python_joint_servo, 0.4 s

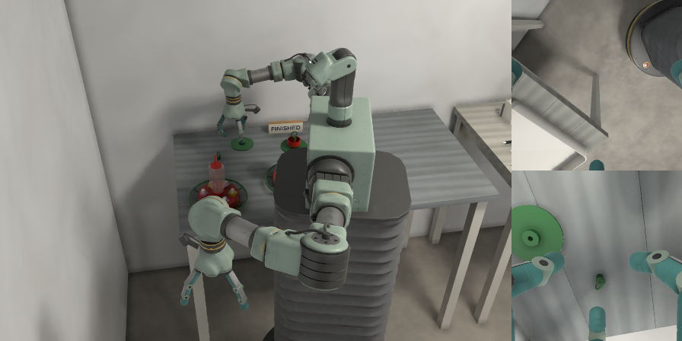R joints 48 78 -58 93 -127 97 103, 400 -535 121, 0 1 -100, 49 87 1, 69, tips 0 -42 147, 37 21 146, -36 22 146. L joints 5 110 -1 128 -101 98 -84, 303 421 317, 0 0 -100, 0 -100 0, 142, tips 0 82 147, 71 -41 147, -71 -41 147. Torso joints 486. Base. Camera 95 1287 1352, 10 -79 -61, -99 -11 -2
right.servo_j([0.836, 1.369, -1.012, 1.626, -2.222, 1.691, 1.798])
right.gripper.move(0.069)
right.move_thumb(0.000, -0.042, 0.147)
right.move_index(0.037, 0.021, 0.146)
right.move_middle(-0.036, 0.022, 0.146)
left.servo_j([0.085, 1.915, -0.009, 2.237, -1.769, 1.706, -1.465])
left.gripper.move(0.142)
left.move_thumb(0.000, 0.082, 0.147)
left.move_index(0.071, -0.041, 0.147)
left.move_middle(-0.071, -0.041, 0.147)
torso.move(0.486)
base.move(0.000, 0.000, 0.000)

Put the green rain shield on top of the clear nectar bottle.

right.servo_j([0.754, 1.345, -1.024, 1.270, -2.103, 1.514, 1.458])
right.move_index(0.038, 0.020, 0.147)
right.move_middle(-0.037, 0.022, 0.146)
left.servo_j([0.084, 1.916, -0.008, 2.236, -1.770, 1.705, -1.465])
